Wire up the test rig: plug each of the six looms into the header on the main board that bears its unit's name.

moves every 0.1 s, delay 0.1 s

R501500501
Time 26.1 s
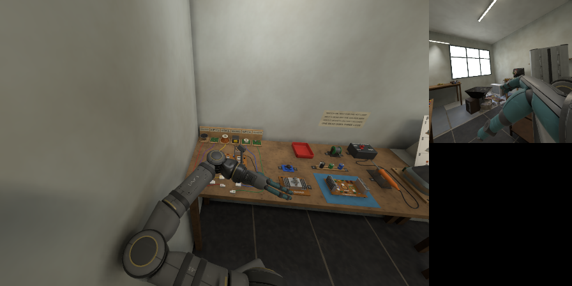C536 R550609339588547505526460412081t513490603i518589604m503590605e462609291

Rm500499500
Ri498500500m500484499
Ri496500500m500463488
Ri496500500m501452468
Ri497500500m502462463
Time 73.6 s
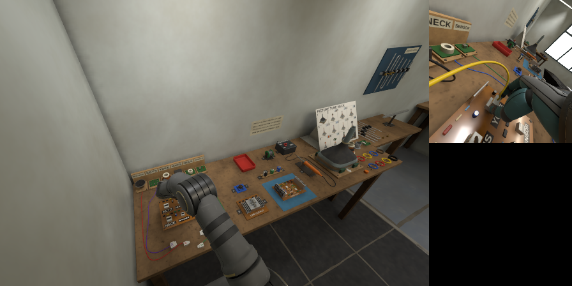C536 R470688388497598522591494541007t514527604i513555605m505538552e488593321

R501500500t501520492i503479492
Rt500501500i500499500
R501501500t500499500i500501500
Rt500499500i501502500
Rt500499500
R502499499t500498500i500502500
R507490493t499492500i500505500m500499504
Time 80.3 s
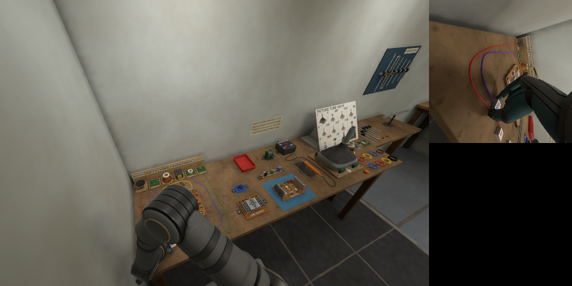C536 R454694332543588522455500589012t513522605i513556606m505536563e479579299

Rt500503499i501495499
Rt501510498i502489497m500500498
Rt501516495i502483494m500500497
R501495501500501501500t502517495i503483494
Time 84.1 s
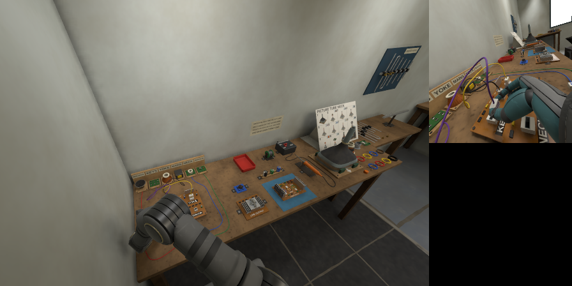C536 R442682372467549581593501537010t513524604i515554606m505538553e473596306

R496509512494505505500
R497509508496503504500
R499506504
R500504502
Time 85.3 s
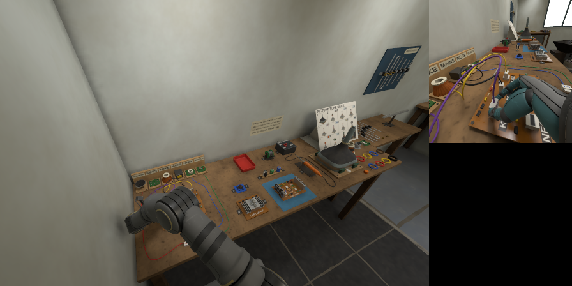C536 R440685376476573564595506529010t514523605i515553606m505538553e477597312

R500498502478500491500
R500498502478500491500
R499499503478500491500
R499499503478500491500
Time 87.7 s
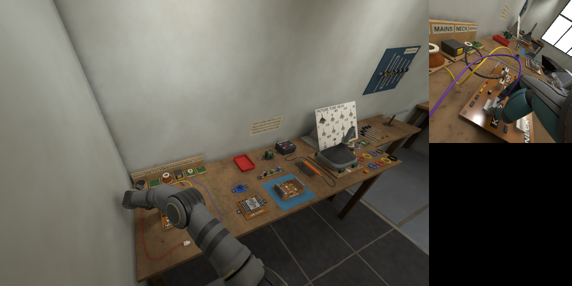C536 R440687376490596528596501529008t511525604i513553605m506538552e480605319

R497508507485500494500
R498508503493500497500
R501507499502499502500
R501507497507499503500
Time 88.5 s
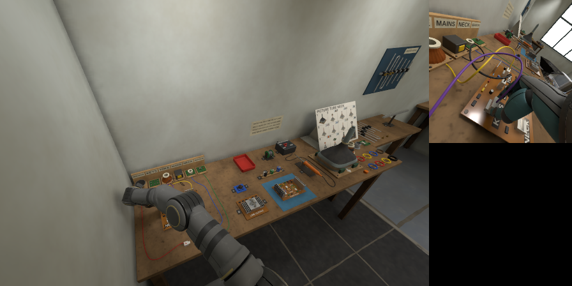C536 R440688377492597522595501530008t511525604i513553605m506537552e479609319

hold
R501503499
R501499499
R501497499
R501497498
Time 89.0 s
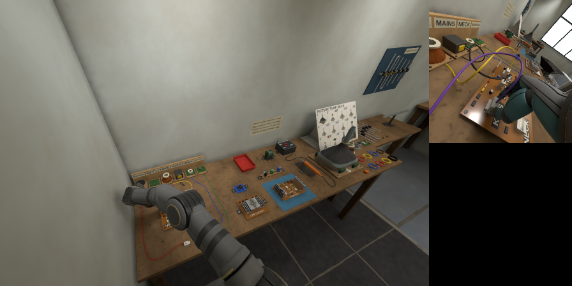C536 R440687376492597522595501530008t511525604i513553605m506537552e480608319

hold
hold
hold
R501499499t504530487i505471486
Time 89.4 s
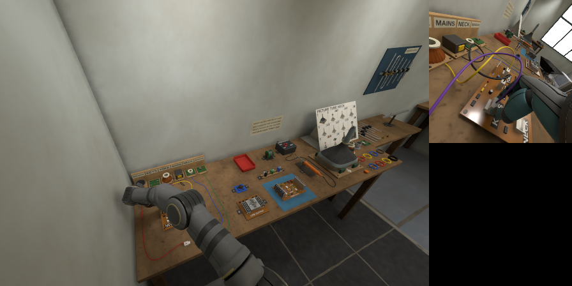C536 R440687376492597521595501530008t511525604i513553605m506537552e480607319

Rt501511497i501489497
R501500499t500499500i500501500
Rt500499500i500501500
Rt500498500i500501500
R501498498t500498500i500502500
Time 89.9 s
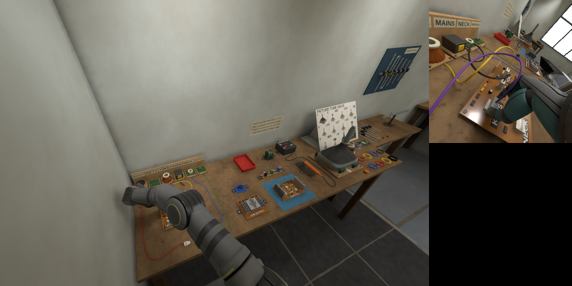C536 R440687376492597521595501530012t511522605i513555606m506537552e480608319

R505489492501499500500t500494500i500505500m500500502
R510479485502497499500t501496500i500506500m500499505
R514474481504491497500t501498500i500504500m500499507
R515476480505485494500t501500500i499500500m500499506e509454488
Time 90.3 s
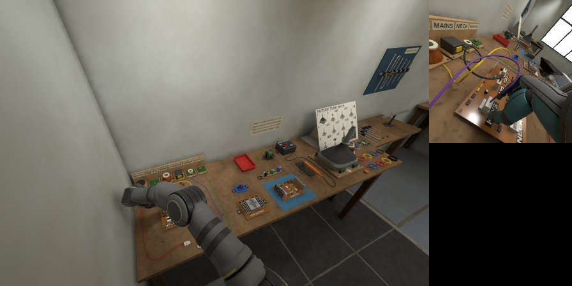C536 R442684373492597523595501531018t511518605i513560606m506537555e481603319

R515480479506480491500i500499500m500500505
R514483479506478489500
R515487477505478488500
R514490476504478487500m500500501
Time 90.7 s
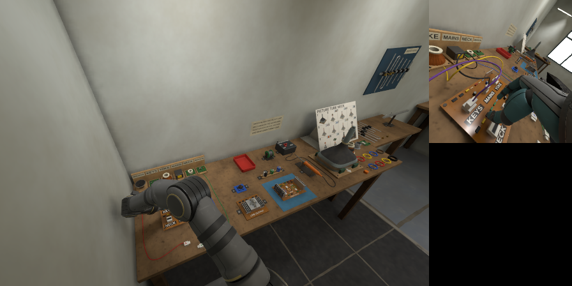C536 R446677367496596528586489550018t512518604i513560606m506536561e484589315

R514494475503478486500
R514496475502478485500
R513499475501479484500
R513500475500480483500
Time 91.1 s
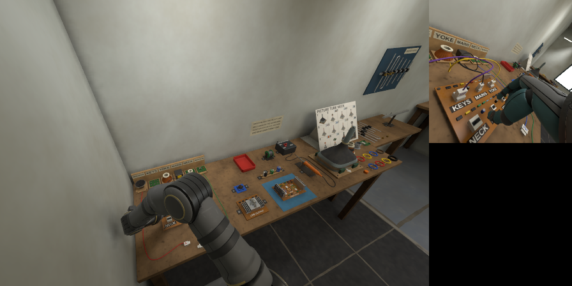C536 R451675359503595531569476569018t512518604i513560606m506536562e485582310

R512501475498480483500
R512502475497480483500
R511502475496480483500
R511502476495481482500
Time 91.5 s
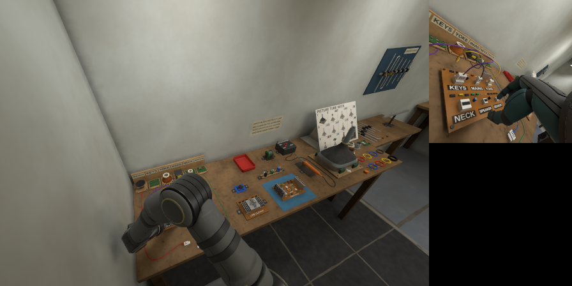C536 R455676351514594531546466582018t512518604i513560606m506536562e485578306

R511501477494482482500
R511501478493482482500
R511502478493482482500
R510502478492482483500
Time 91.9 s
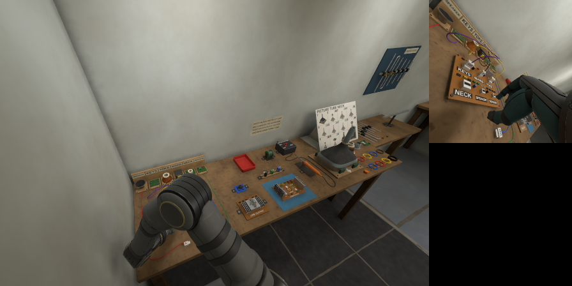C536 R458676343526592529521465591018t512518604i513560606m506536562e485576303

R510504479491482483500
R509506480490482484500
R508509482489482484500
R507512484488483484500
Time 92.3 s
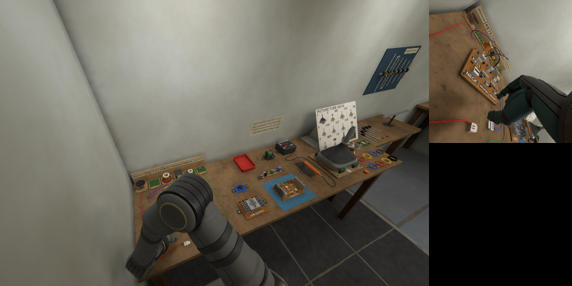C536 R461678336537589527497472596018t512518604i513560606m506536562e486574302

R506516488487483484500
R504519491487483485500
R503521495487484486500
R501521498488486488500
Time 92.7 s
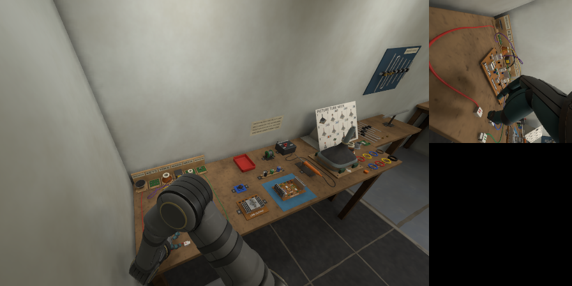C536 R463682332548585523475488596018t512518604i513560606m506536562e486574302

R500516500491490492500
hold
R500503501
hold
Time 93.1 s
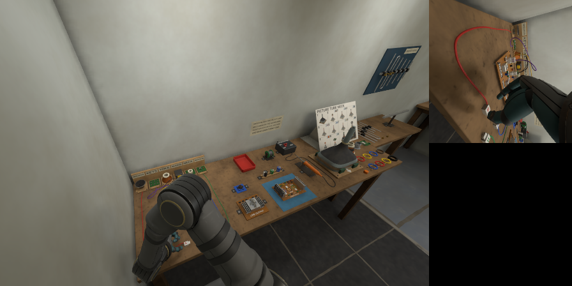C536 R464687332553582521464500593018t512518604i513560606m506536562e485577304

R501500501500500500500
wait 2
R506503503500501500500t501501500i500497500
R510507505t501511498i501488497m500500499
R514512506500502499500t501502500i500497500m500500501
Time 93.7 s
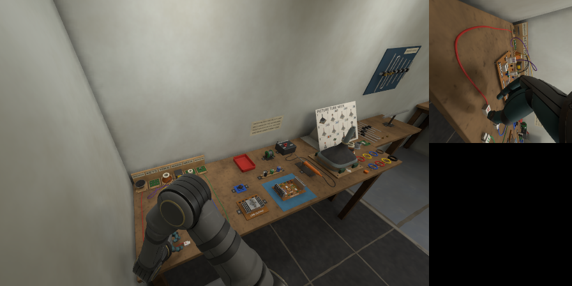C536 R464688332553582521464500593017t512519604i513559606m506536562e485577304

R513514506500502499500t501510498i501490497m500501500
R510514505t500498501i499504501m500500501
R506513503
R503510502
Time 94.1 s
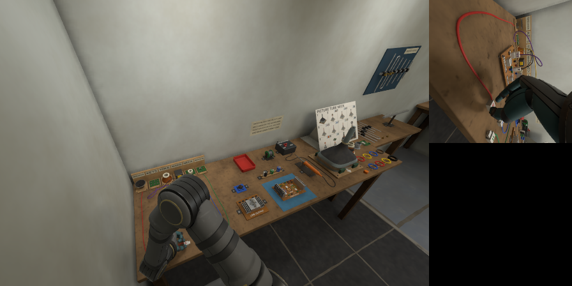C536 R468692334554582520466500594007t513525604i513553604m506537562e484579306

hold
hold
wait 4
Rt500506500i500495500
hold
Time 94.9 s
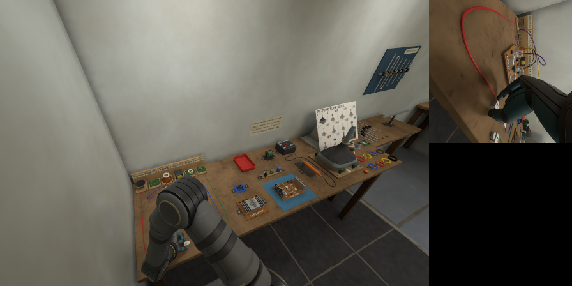C536 R468694334554582520466500594012t513522605i513556605m506536562e483581307

Rt500506500i500495500
Rt500505500i501494500
Rt500502499i500497499
Rt500508498i501492498m500500499
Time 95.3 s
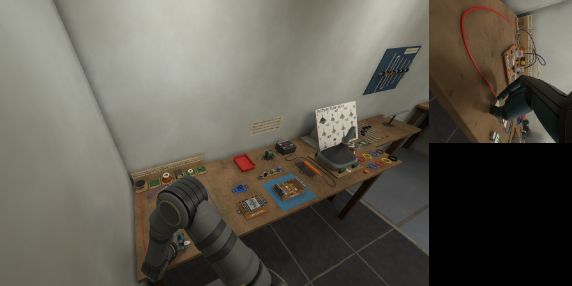C536 R468694334554582520466500594005t513527605i513552606m506536562e483581307

Rt501513496i502487496m500500497
Rt501515496i502486496
R500496500501501501500m500500497
R501488500502503504500m500500497
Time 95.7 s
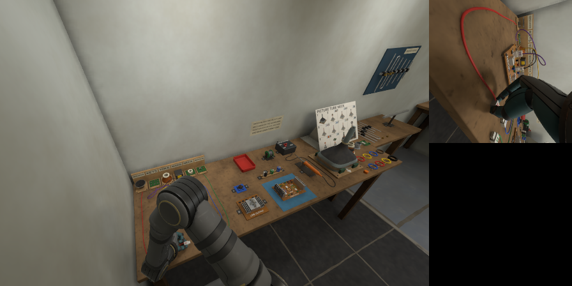C536 R468694334554582520466500594003t512528605i513551606m506536560e483581307

R501480500504507509500
R501473500507512516500m500500497
R501471500509517522500
R500471499511520526500
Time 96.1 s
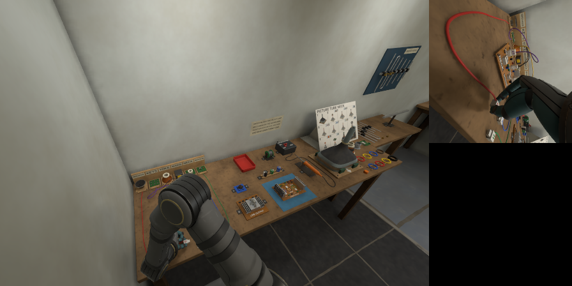C536 R468690334549585520472494596003t512528605i513551606m506537557e485577305

R499471499512521527500t502514495m500500497
R498472499512521527500
R497473502512520527500
R497475507512520527500
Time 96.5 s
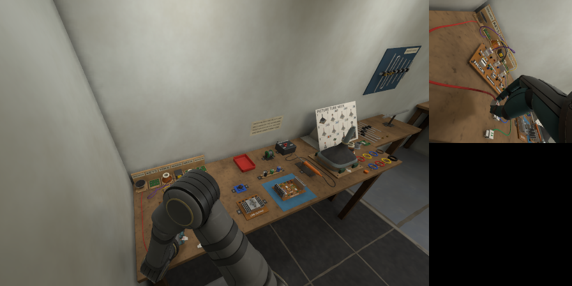C536 R467681333528593522497477597003t512529605i513551606m506537554e490571301

R497478513512520527500m500501499
R497482518512521527500
R498487522512521527500
R499491525512521527500
